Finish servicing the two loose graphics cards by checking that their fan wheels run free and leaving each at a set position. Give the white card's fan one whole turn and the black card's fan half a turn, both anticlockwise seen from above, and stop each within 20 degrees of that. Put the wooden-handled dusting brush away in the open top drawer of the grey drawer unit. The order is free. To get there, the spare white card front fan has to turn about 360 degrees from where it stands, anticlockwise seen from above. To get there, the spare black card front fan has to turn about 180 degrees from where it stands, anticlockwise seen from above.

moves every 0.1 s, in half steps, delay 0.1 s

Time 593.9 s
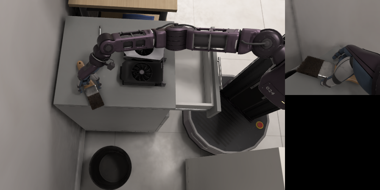C573 R460723323509586450406491468043t513501605i513577605m505537562r492533555l482533550e542692367

hold
hold
R502496500
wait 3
R504500501
R504502501
R506506503500502500500
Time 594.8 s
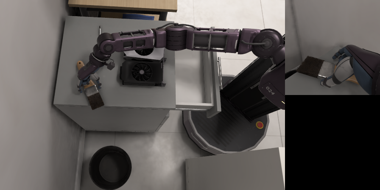C573 R460723323509586451406491468043t513501605i513577605m505537562r492533555l482533550e542692367

R506508501500504500500
R506510501500504500500
R504510501
R504510501500502500500
R504510501
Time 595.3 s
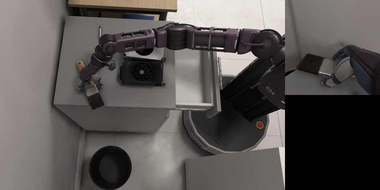C573 R460726324508586450405491470043t513501605i513577605m505537562r492533555l482533550e543694369

R502498500500500500500
R502498498
hold
hold
hold
hold
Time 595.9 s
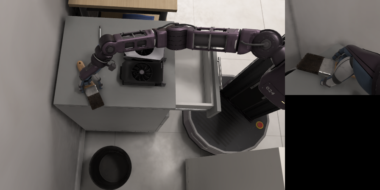C573 R460726324508586450405492470043t513501605i513577605m505537562r492533555l482533550e544694369

Rt499501499i500497500
R504496499t499504500i500494500
Ri500494500
Rt500505500i500494500
Ri500494500
Rt500503500i500494500
Rt500499500i500499500
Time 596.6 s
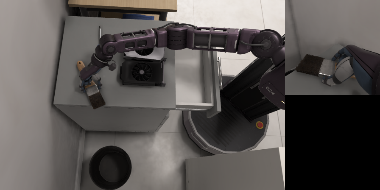C573 R461726324508586450405491470034t513506604i513569605m505537562r492533555l482533550e544694369

Rt500506500i500495500
R502498500t501513499i501489499m500500497r500500498l500500498
Rt501517499i501486498
Rt501515499r500500497l501500498
Rt501517498i502483497m500500497l501501498
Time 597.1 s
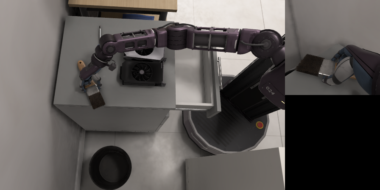C573 R461726324508586450405491470032t513508604i512567605m505537560r492533554l482533548e544694369

Rr500500498
R502496500i502484498m500500497r500500498l500500498
R502490500m500500497r500500498l500500498e500492500
R502480500e500482500
R502468500m500500498r500500498l500500498e500470500
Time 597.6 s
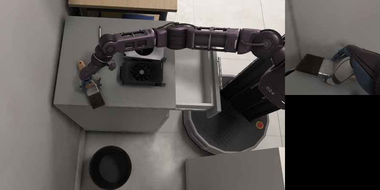C573 R460725324508586450405492470031t513508604i513567605m505537555r492533550l482534545e544694369

R504460499e500462500
R504450499e500456500
R504444499m500501499r500501499l500501499e500452500
R502442500e500450500
R502448500e500452500
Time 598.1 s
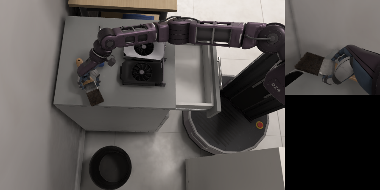C573 R461714324508586450405492470031t513508604i513567605m505537553r492534548l482534543e544685370

R502454500e500456498
R502454500r499501499e500456498
R502454500e500456498
R502456500e500456500
R504456499e500458500
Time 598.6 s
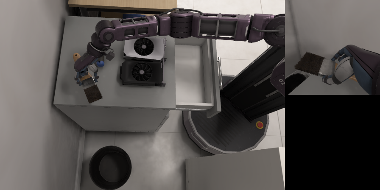C573 R460703324508586450405491470031t513508604i513567605m505538553r491535547l482535543e543674370

R504456499e500458500
R504454499e500458498
R502456500e500458498
R502460500e500460498
R502458500e500460500
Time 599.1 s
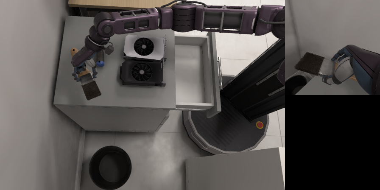C573 R460693324508586450405492470031t513508604i513567605m505538553r491535547l482535543e543664370

R504460499e500462500
R504460499e500462498
R504460499e502460498
R502454500e500456498
R502454500e500456500
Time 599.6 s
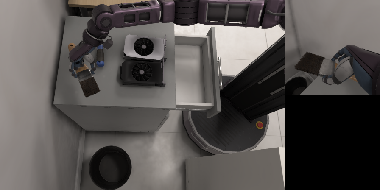C573 R461684324508586450405492470031t513508604i513567605m505538553r491535547l482535543e544655370

R502458500e500460498
R504460499e500462498
R504458499e500460498
R504456499e500458500
R502454500e500456500
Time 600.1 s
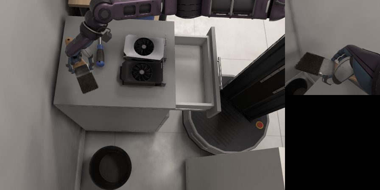C573 R461674324508586450405492470031t513508604i513567605m505538553r491535547l482535543e544645370

R502458500e500460498
R502460500e500460498
R504462499e502462498
R504458499e500458500
R504458499e500458500
